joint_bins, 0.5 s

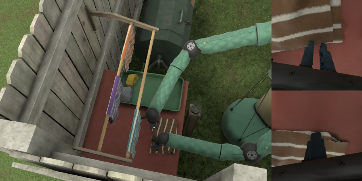R joints 73 27 -91 61 -98 71 50, 984 -199 31, 4 6 -100, -27 -96 -7, 0. L joints 65 6 -72 48 60 -66 -15, 1030 -71 38, 25 -17 -95, 81 58 10, 14. Torso joints 844. Base. Camera 1178 288 1820, -10 -40 -91, -91 41 -8

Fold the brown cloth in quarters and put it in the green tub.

124 127 128 123 127 124 125 1 125 125 128 120 127 133 124 32 128 128 128 128
